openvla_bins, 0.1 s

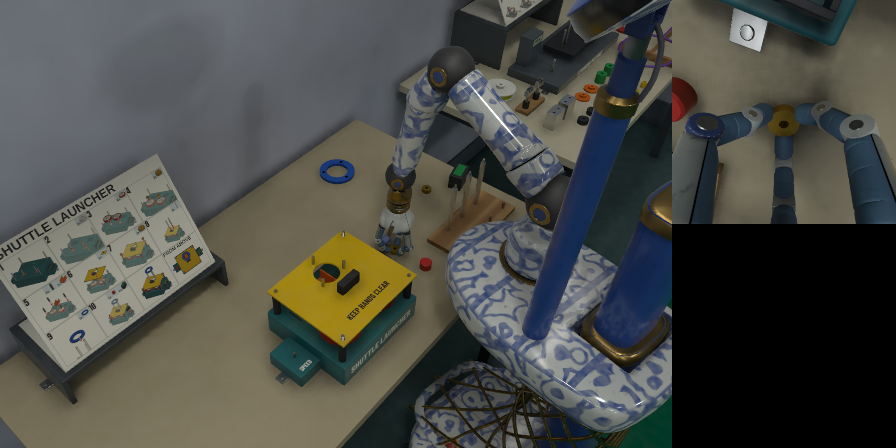R 158 63 1743, 1 72 70, -62 -54 57, 22, tips 0 -19 146, 16 10 147, -17 10 146. Base. Camera 2022, 0 -71 -70

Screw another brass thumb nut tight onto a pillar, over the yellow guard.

128 124 124 128 122 122 14 128 128 128 127 127 127 128 128 128 128 128 128
